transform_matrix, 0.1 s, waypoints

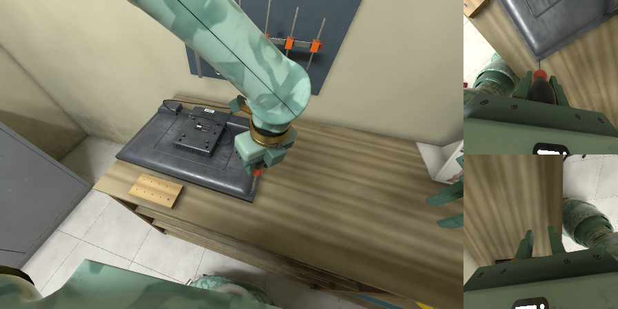R 355 -328 968, -1 1 -100, -100 0 1, 30. L 415 -3 921, 7 2 -100, 61 -79 2, 35. Base. Head 11 53. Camera 183 15 1262, 59 12 -80, 20 -98 0
right matrix: 0.002 -1.000 -0.006 0.355 -1.000 -0.002 0.007 -0.328 -0.007 0.006 -1.000 0.968; gripper: 0.030
left matrix: 0.786 0.614 0.070 0.415 0.614 -0.789 0.024 -0.003 0.070 0.024 -0.997 0.921; gripper: 0.035
base: 0.000 0.000 0.000
head: 0.200 0.921

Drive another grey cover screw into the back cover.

right matrix: 0.005 -1.000 -0.005 0.355 -1.000 -0.005 0.012 -0.328 -0.012 0.005 -1.000 0.968
left matrix: 0.789 0.612 0.058 0.415 0.612 -0.791 0.021 -0.002 0.059 0.019 -0.998 0.923; gripper: 0.000
head: 0.195 0.913
